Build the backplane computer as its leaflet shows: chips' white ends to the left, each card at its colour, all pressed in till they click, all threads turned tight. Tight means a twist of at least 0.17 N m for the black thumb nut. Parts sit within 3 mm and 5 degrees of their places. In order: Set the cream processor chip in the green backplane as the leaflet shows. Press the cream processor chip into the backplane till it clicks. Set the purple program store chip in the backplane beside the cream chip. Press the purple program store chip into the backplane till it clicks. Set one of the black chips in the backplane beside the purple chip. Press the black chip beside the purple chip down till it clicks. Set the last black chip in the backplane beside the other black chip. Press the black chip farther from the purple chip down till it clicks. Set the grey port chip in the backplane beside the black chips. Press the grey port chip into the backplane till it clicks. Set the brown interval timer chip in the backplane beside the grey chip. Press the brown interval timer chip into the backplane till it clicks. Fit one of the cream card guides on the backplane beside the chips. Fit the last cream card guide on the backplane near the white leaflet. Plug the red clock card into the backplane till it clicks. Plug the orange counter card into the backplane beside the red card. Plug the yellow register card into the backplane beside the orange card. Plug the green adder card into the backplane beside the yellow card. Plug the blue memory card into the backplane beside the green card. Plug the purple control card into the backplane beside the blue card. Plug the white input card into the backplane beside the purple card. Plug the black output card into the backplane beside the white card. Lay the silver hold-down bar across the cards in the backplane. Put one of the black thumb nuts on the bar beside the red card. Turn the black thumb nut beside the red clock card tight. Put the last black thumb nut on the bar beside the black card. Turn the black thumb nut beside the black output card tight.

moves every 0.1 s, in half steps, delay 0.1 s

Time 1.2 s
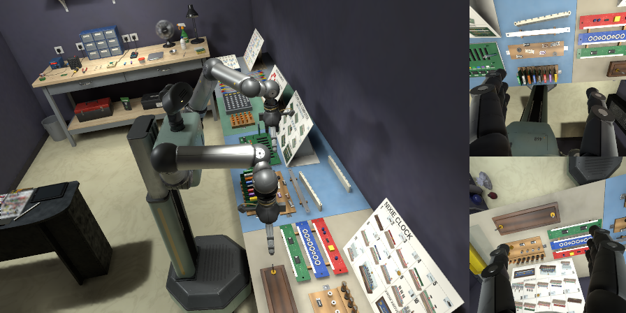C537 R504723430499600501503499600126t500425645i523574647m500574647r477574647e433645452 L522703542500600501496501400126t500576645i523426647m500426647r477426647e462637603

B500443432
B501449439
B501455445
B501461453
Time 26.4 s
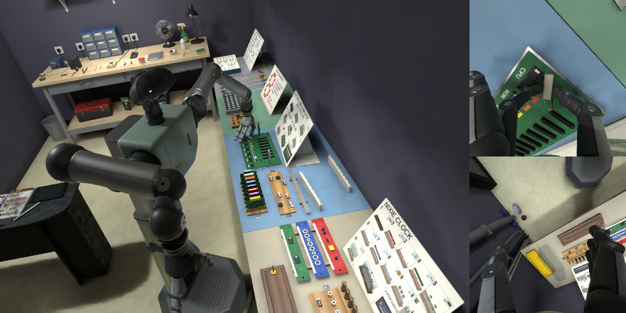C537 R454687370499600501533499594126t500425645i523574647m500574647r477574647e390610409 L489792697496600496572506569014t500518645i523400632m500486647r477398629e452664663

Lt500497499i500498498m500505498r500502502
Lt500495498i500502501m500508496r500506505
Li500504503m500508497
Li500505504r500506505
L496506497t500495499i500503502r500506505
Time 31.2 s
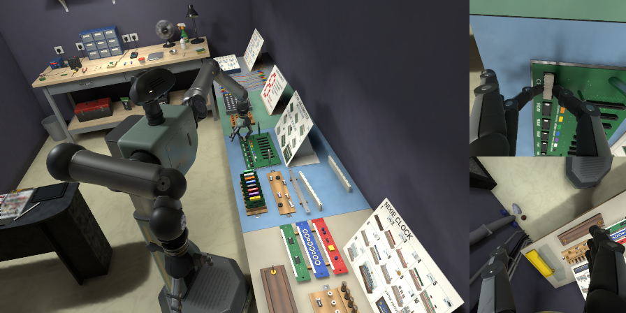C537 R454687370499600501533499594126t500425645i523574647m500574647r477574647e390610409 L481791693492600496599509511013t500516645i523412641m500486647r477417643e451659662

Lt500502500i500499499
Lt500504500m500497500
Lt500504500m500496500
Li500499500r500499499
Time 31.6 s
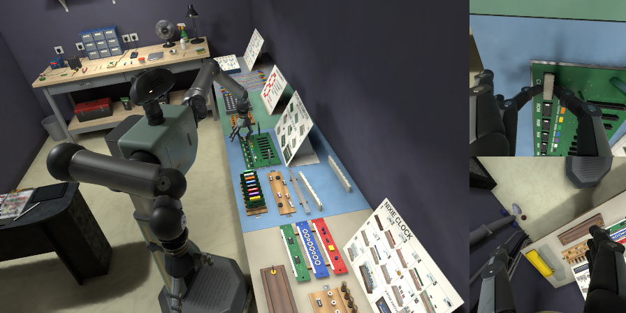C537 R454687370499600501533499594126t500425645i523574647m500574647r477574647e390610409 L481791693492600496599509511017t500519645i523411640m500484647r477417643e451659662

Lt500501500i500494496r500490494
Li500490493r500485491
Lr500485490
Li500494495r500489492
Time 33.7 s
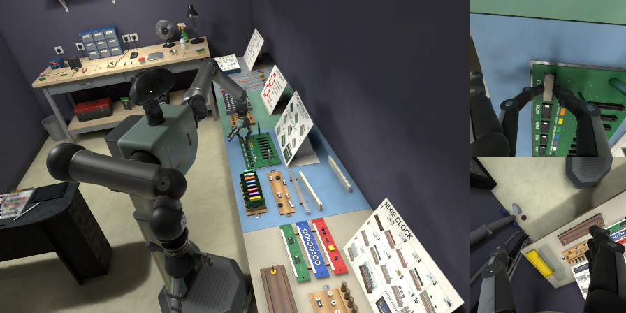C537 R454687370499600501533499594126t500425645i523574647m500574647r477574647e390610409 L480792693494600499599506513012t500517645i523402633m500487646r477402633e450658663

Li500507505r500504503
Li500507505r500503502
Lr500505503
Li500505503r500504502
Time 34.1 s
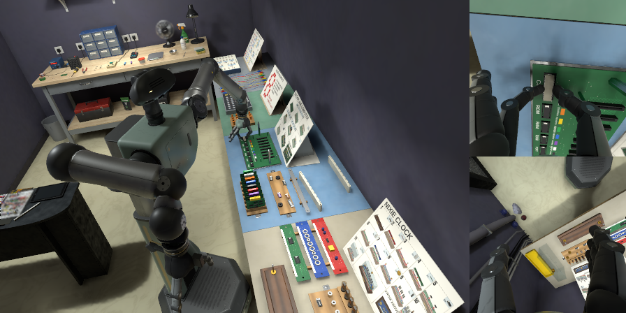C537 R454687370499600501533499594126t500425645i523574647m500574647r477574647e390610409 L480792693494600499599506513012t500517645i523409638m500487647r477408638e450658663

Li500503502r500504502
Lr500504502
Li500502501r500505503
hold
L497496499
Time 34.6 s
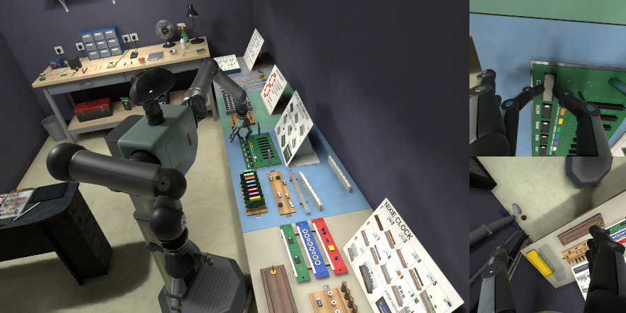C537 R454687370499600501533499594126t500425645i523574647m500574647r477574647e390610409 L480792693494600499599506513012t500517645i523413641m500487647r477414641e450658663

L497488499i500501500m500507497r500502501
L498482501i500502501
L498480501
L499484498
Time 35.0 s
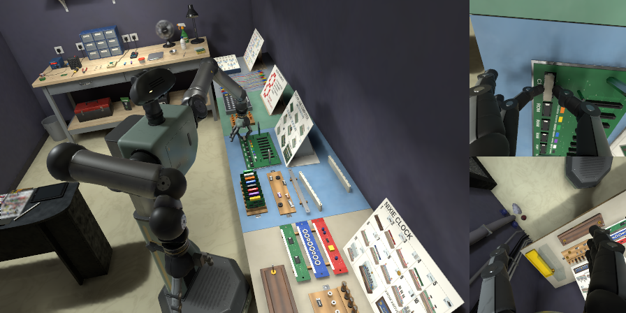C537 R454687370499600501533499594126t500425645i523574647m500574647r477574647e390610409 L480790693494600499599506513012t500517645i523416642m500487646r477417643e449656662

L499490498
hold
hold
hold
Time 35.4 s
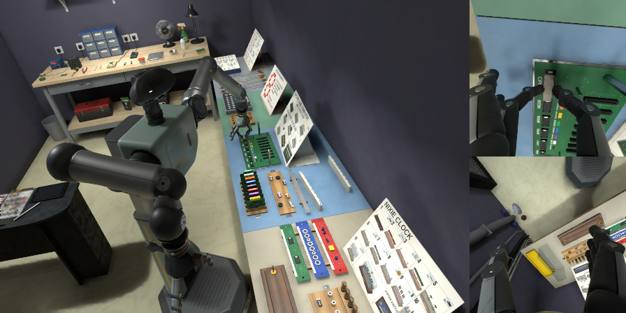C537 R454687370499600501533499594126t500425645i523574647m500574647r477574647e390610409 L480788693494600499599506513012t500516645i523417643m500487646r477418643e448655662

hold
L499480503
L503460510
L508454530
L514460547
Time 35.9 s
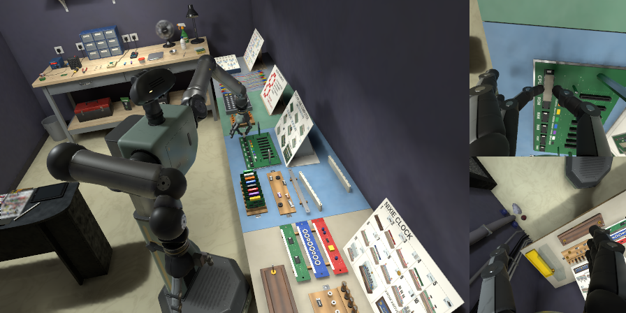C537 R454687370499600501533499594126t500425645i523574647m500574647r477574647e390610409 L481783695494600499599506513012t500516645i523417643m500487646r477418643e447653662

L520464555
L524464553
L530460543
L539458530
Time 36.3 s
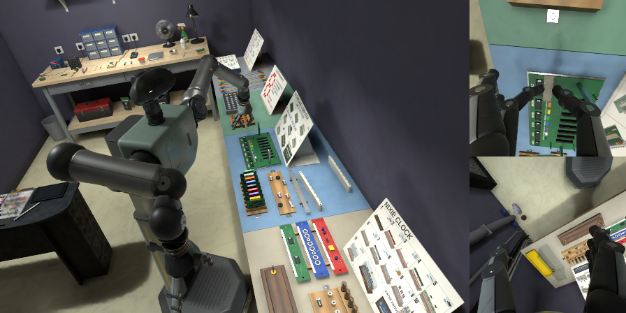C537 R454687370499600501533499594126t500425645i523574647m500574647r477574647e390610409 L486775706494600499599506513012t500516645i523417643m500487646r477418643e450653661

L547458510
L552460492e519506497
L554462482
L553468481
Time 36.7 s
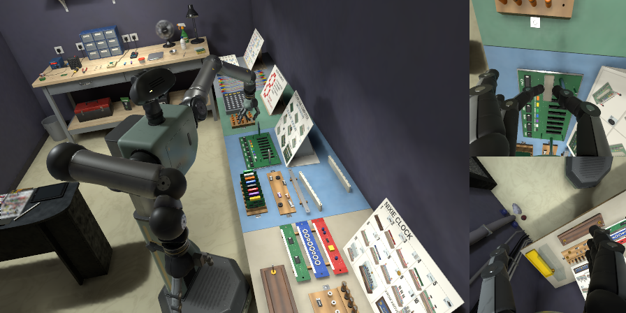C537 R454687370499600501533499594126t500425645i523574647m500574647r477574647e390610409 L497766708494600499599506513012t500516645i523417643m500487646r477418643e455654661

L539486485
L524504490
L511508495
hold
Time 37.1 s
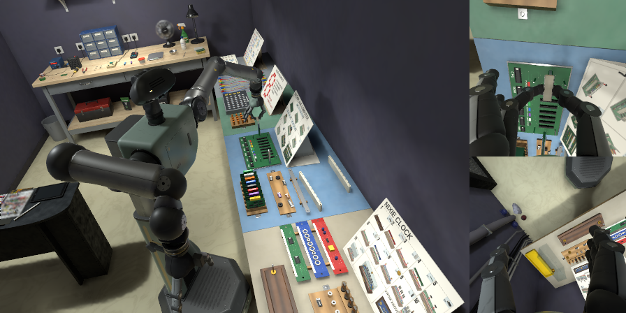C537 R454687370499600501533499594126t500425645i523574647m500574647r477574647e390610409 L505765705494600499599506513012t500516645i523417643m500487646r477418643e459656660

hold
hold
hold
hold
hold
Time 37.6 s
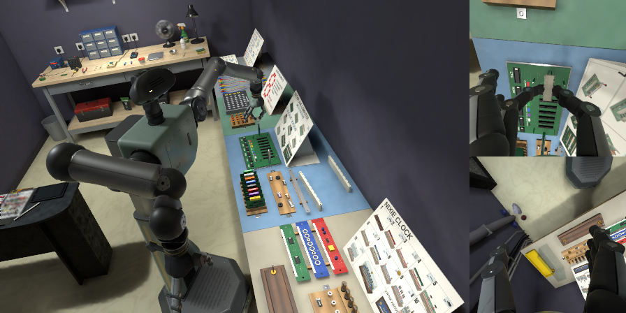C537 R454687370499600501533499594126t500425645i523574647m500574647r477574647e390610409 L505765705494600499599506513012t500516645i523417643m500487646r477418643e459656660

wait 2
L495496498
hold
L496498497
hold
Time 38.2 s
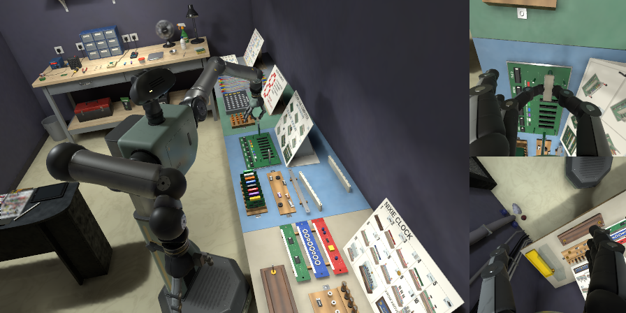C537 R454687370499600501533499594126t500425645i523574647m500574647r477574647e390610409 L505765705494600499599506513012t500516645i523417643m500487646r477418643e459656660

hold
L498504501
L499510503
L499512503505500502500
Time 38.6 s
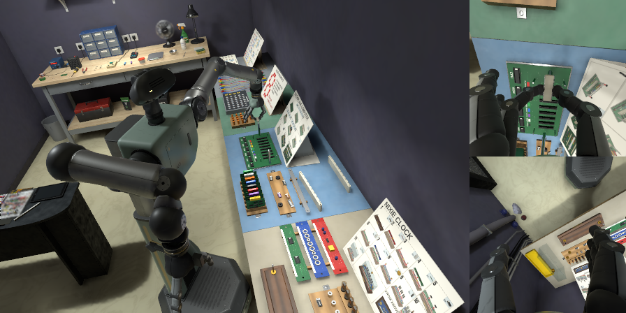C537 R454687370499600501533499594126t500425645i523574647m500574647r477574647e390610409 L505766705494600499599506513012t500516645i523417643m500487646r477418643e459656660

L498510501512500501500
L499508498519502502500
L498506496523502502500
L497508495526502503500
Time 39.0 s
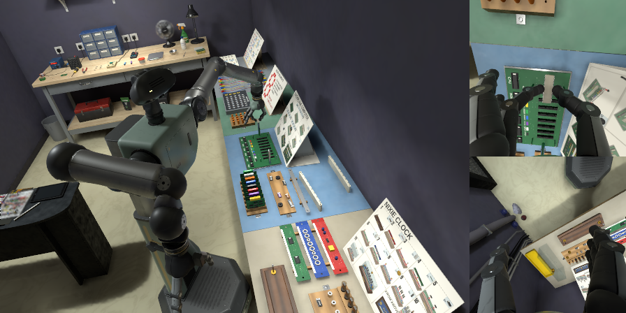C537 R454687370499600501533500594126t500425645i523574647m500574647r477574647e390610409 L505768706493599509599506513012t500516645i523417643m500487646r477418643e459656660

L498508496526502503500
L498508496526500503500
L497506495526500503500
L499506494524502504500
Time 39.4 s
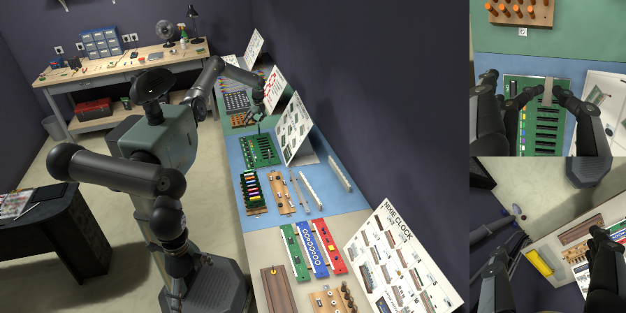C537 R454687370499600501533499594126t500425645i523574647m500574647r477574647e390610409 L505770705491595528599506514012t500516645i523417643m500487646r477418643e459655660

L499506494524502504500
L497508495526500503500
L497508495524502504500
L497510495521502503500
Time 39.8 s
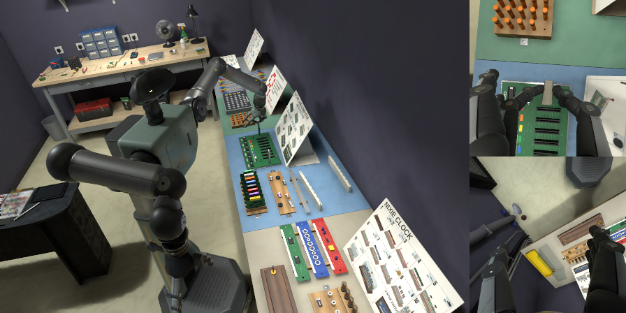C537 R454687370499600501533499594126t500425645i523574647m500574647r477574647e390610409 L505772705489588545599506514012t500516645i523417643m500487646r477418643e461656660

L499508498519500502500
L496506506512500501500
L495500513
L494496519
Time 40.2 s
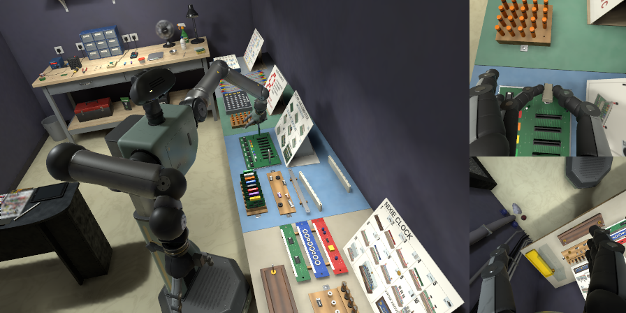C537 R454687370499600501533499594126t500425645i523574647m500574647r477574647e390610409 L505774706488583555599506513012t500516645i523417643m500487646r477418643e463661660

L494494519
hold
L497498504
hold
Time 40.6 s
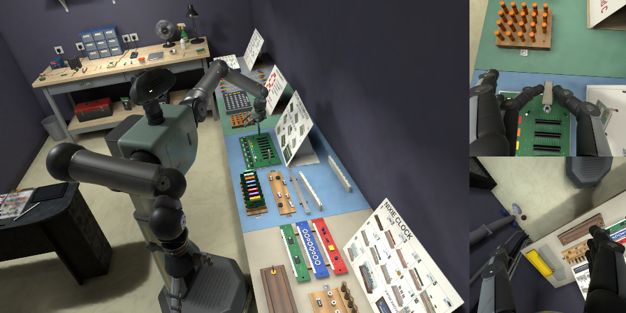C537 R454687370499600501533499594126t500425645i523574647m500574647r477574647e389610409 L505773709488583555599506513012t500516645i523417643m500487646r477418643e463660660

L497498499
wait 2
L496476497
L493454495496500500500
L484448486486498498500
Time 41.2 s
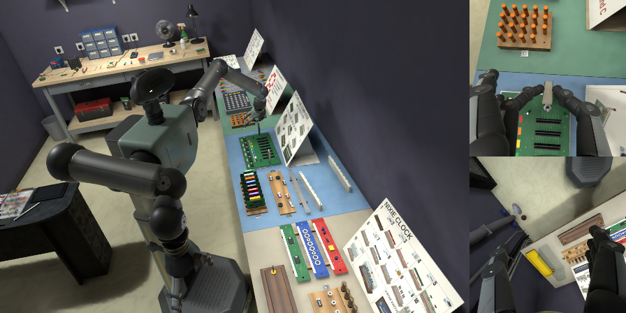C537 R454687370499600501533500594126t500425645i523574647m500574647r477574647e389610409 L505770708488583555599506513012t500516645i523417643m500487646r477418643e462659659

L472454476474498497500e461444497
L464472469465498497500
L463496465461498497500
L462514463460498495500
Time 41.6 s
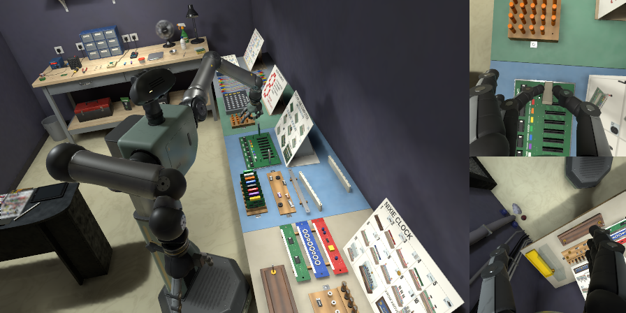C537 R454687370499600501533499594126t500425645i523574647m500574647r477574647e390610409 L499763702488592536599507514012t500516645i523417643m500487646r477418643e455648659

L464520464460498495500
L468522462460496495500
L474522461460496495500
L478522460460498495500
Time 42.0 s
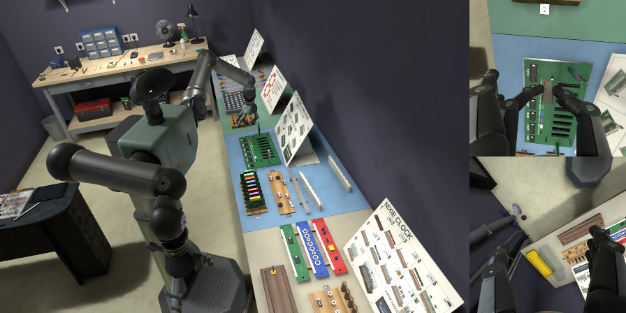C537 R454687370499600501533499594126t500425645i523574647m500574647r477574647e390610409 L492768694491599508599507514012t500516645i523417643m500487646r477418643e449645659

L484522459460498495500
L490524458462498494500
L495524458462498494500
L500524455459498494500
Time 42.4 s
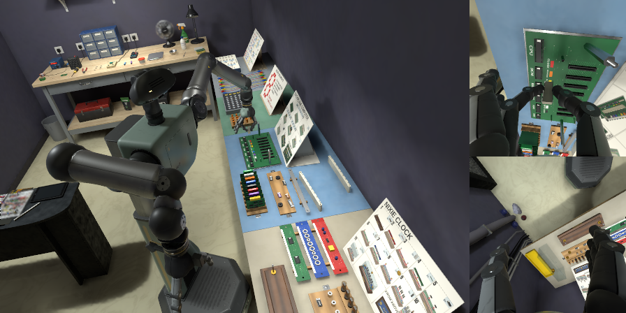C537 R454687370499600501533499594126t500425645i523574647m500574647r477574647e390610409 L490773684495598479599508513012t500516645i523417643m500487646r477418643e448649661

L506524454461496493500
L510524453462496494500
L513524454462498494500
L515524453461498493500
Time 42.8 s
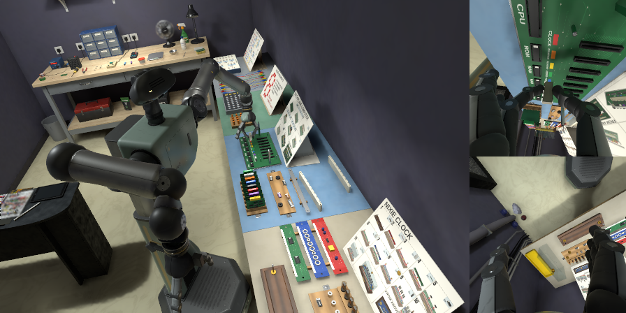C537 R454687370499600501533499594126t500425645i523574647m500574647r477574647e390610409 L492778674500587451599507514012t500516645i523417643m500487646r477418643e451658663

L513526454462496492500
L507530465472498494500
L504532480485500496500
L501520493495500498500
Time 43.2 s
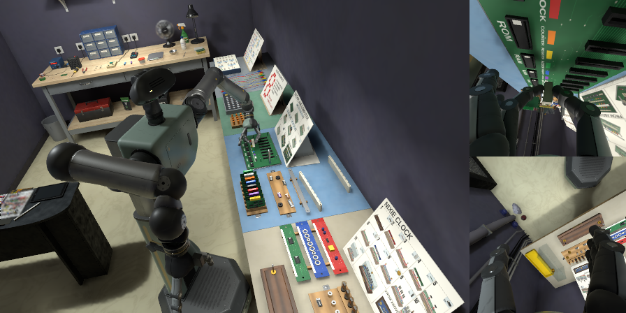C537 R454687370499600501533499594126t500425645i523574647m500574647r477574647e390610409 L495785665505573432599506513012t500516645i523417643m500487646r477418643e454670663

hold
hold
Lt500494498i500501500m500506498
hold
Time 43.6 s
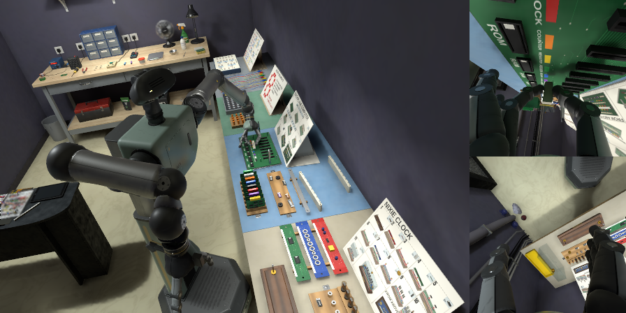C537 R454687370499600501533499594126t500425645i523574647m500574647r477574647e390610409 L495786665505572431599506513012t500516645i523417643m500487646r477418643e455674663

hold
hold
L499504498
L499510498
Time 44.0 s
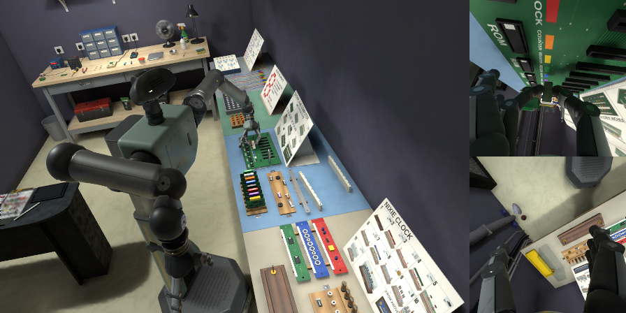C537 R454687370499600501533499594126t500425645i523574647m500574647r477574647e390610409 L495786665505572431599506513012t500516645i523418643m500486647r477418643e455673663

L499512498503500501500
L498510501504498500500
L497508504507500501500
L498506505512500501500
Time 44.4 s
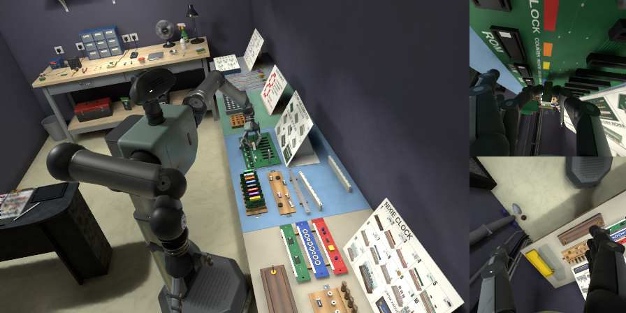C537 R454687370499600501533499594126t500425645i523574647m500574647r477574647e390610409 L495789665505574432599506514012t500516645i523418643m500486647r477418643e456675663

L497504504516500501500
L496502502519502502500
L498502501520502504500
L498502501520502504500
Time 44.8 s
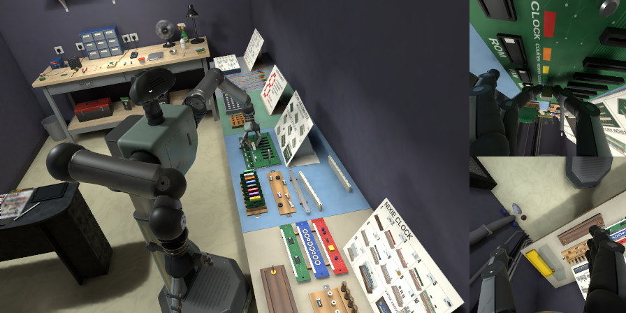C537 R454687370499600501533499594126t500425645i523574647m500574647r477574647e390610409 L495791666503581442599506514012t500515645i523418643m500486647r477418643e455672663

L498502501520502504500
L496502502521502503500
L498502501521500503500
L498502501519500502500
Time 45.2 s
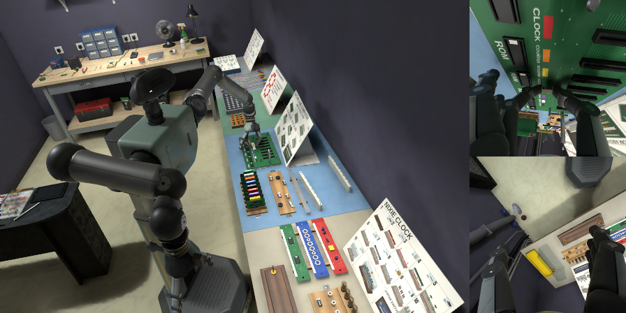C537 R454687370499600501533499594126t500425645i523574647m500574647r477574647e390610409 L495791667501589455599506513012t500516645i523418643m500486647r477418643e453667663

hold
L498500501504500500500
hold
hold
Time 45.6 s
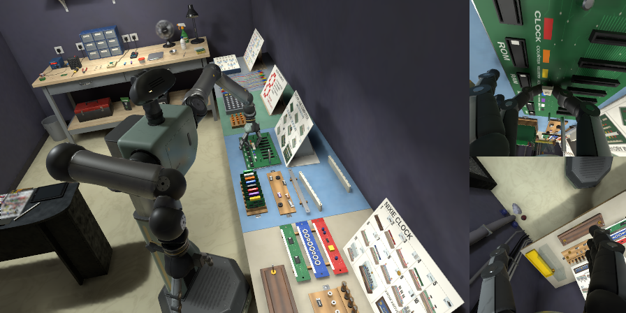C537 R454687370499600501533499594126t500425645i523574647m500574647r477574647e390610409 L495792667500592461599506514012t500515644i523418643m500486647r477418643e452666663

Lt500497499m500506498
Lt500499500m500502500
Lt500501500m500499500
hold
Lt500502500
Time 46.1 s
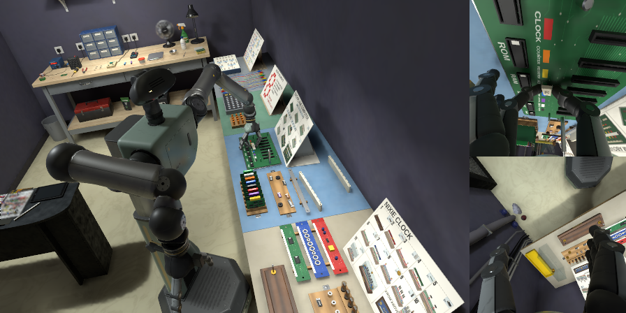C537 R454687370499600501533499594126t500425645i523574647m500574647r477574647e390610409 L495792667500592461599506514014t500516644i523418643m500484647r477418643e452665663

Lm500500499
Lt500504500m500497499
Lt500508501i500493496m500493500r500493496
Lt500510501i500488493m500494500r500487492
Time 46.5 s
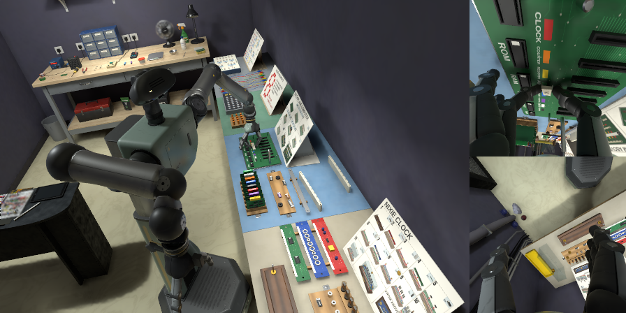C537 R454687370499600501533499594126t500425645i523574647m500574647r477574647e390610409 L495792667500592461599506514016t500517644i523418643m500483646r477418643e452665663

Lt500510501i500487492m500497500r500487491
L499500498t500509501i500489492r500487491
Lt500507501i500490493r500491493
Lt500506501i500493494r500493495
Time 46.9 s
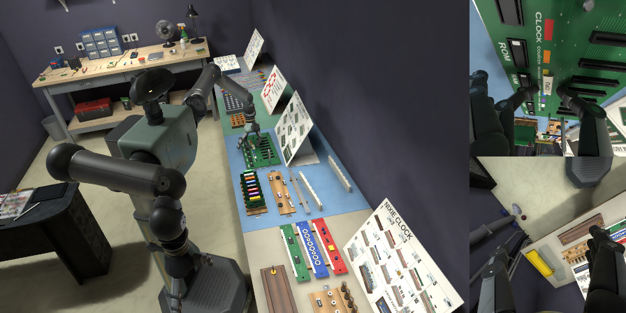C537 R454687370499600501533499594126t500425645i523574647m500574647r477574647e390610409 L495792667500592461599506514028t500524644i523404634m500478646r477402633e452665663

Li500495496
Lr500497497
L499500498t500503501
L499496498
L499484498t500502501r500497497
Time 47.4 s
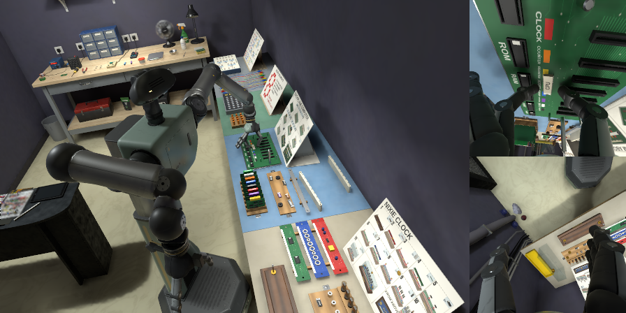C537 R454687370499600501533499594126t500425645i523574647m500574647r477574647e390610409 L495792667500592461599506514030t500526645i523398629m500478646r477400631e452665663

L500472500503500501500t500501501e481486503
L497468499513500500500t500498500r500496496
L496468496527500500500t500496500
L496472493536502500500
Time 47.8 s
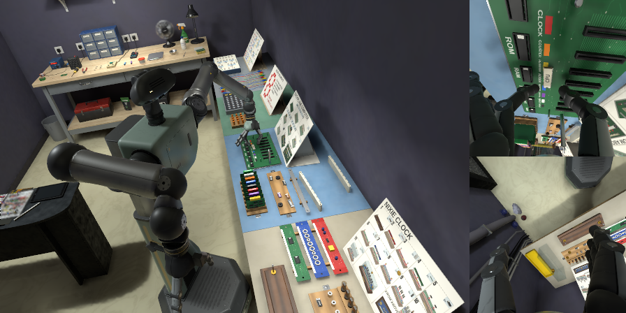C537 R454687370499600501533500594126t500425645i523574647m500574647r477574647e390610409 L495787667500594465599505514031t500528645i523397629m500478646r477400632e448662664

L496478493538502499500
L497482495538502499500
L498486496533500499500
L499490498520500499500t500499500
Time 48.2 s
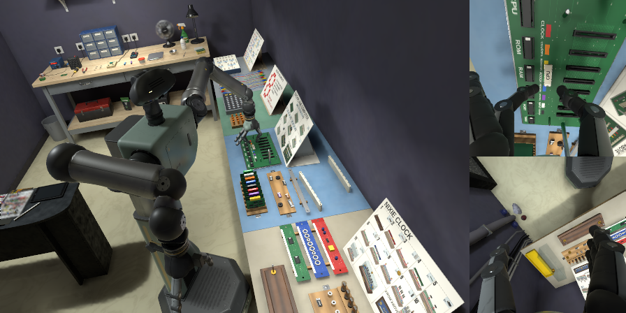C537 R454687370499600501533499594126t500425645i523574647m500574647r477574647e390610409 L495782666500600494599501514028t500524645i523397629m500478646r477400631e444655663

hold
hold
hold
hold
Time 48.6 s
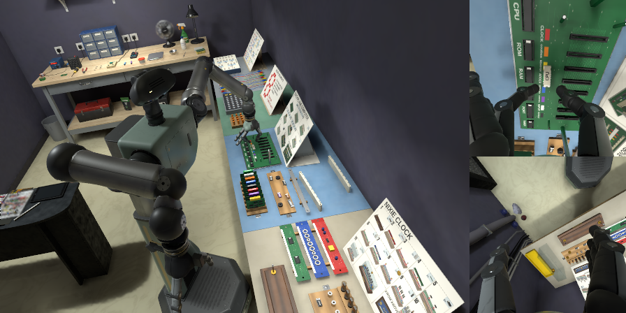C537 R454687370499600501533499594126t500425645i523574647m500574647r477574647e390610409 L495782666500600500599500514027t500523645i523397629m500478646r477400631e443654663

Lr500498498
Lt500507502i500504503m500493502r500501501
Lt500524505i500513510m500477505r500509507
Lt500538504i500522515m500458503r500519512
Lt500543499i500524514m500457498r500520512
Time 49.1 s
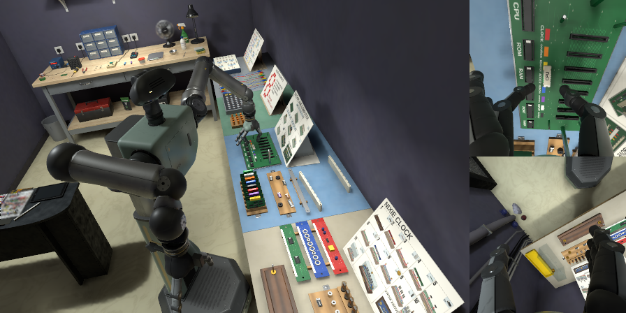C537 R454687370499600501533499594126t500425645i523574647m500574647r477574647e390610409 L495782666500600500599500514051t500534649i523404635m500466650r477405635e443654663

Lt500532496m500469496r500518509
Lt500522494i500510504m500483495
Lt500512496m500493498
hold
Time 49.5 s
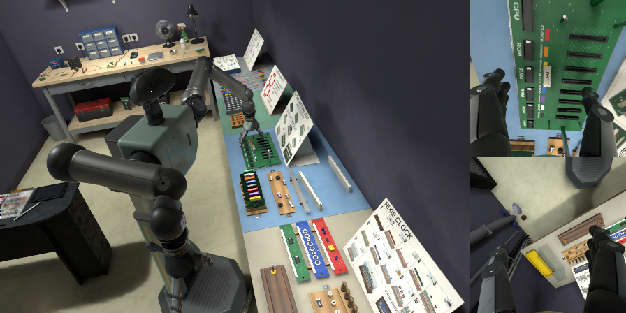C537 R454687370499600501533499594126t500425645i523574647m500574647r477574647e390610409 L495782666500600500599500514125t500571647i523425646m500428647r477425646e443654663

hold
hold
L497496499
hold
